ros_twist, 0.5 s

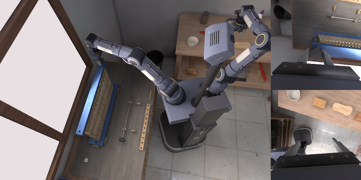R 355 -371 400, 0 0 -100, 0 -100 0, 110. L 367 633 422, 0 0 -100, -94 34 0, 44. Base. Camera -492 437 1517, 46 0 -89, -19 -98 -9

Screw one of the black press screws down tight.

right_twist: {linear: {x: 0.000, y: 0.000, z: 0.000}, angular: {x: 0.00, y: 0.00, z: 0.00}}
right_gripper: {position: 0.110}
left_twist: {linear: {x: 0.000, y: 0.000, z: 0.000}, angular: {x: 0.00, y: 0.00, z: -0.01}}
left_gripper: {position: 0.057}
cmd_vel: {linear: {x: 0.000, y: 0.000}, angular: {z: 0.000}}
